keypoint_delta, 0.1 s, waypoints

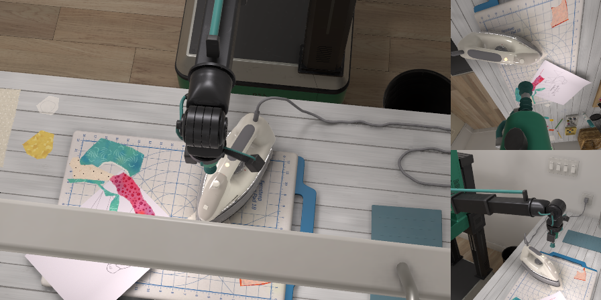R -72 1330 509, 0 100 0, -12 0 -99, 40. Camera 1572, -3 92 38, 100 3 0

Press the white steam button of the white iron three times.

R500496500
